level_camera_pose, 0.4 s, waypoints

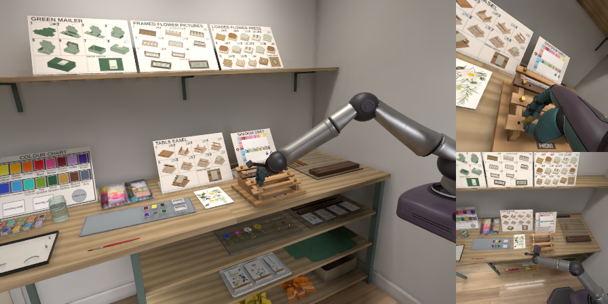R 128 466 1093, -14 94 31, -5 -32 94, 6, tips 15 33 124, 24 53 125, 7 55 125, -10 43 56, -22 42 51. Base. Camera 580, -1 27 96, 100 4 0
R532617523486594531495468594006t500500500i500500500m500500500r500500500l500500500 B500500500

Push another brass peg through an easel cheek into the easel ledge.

R531620524486594532495467594000t501511496i499495498m499495497r499500500l501499500
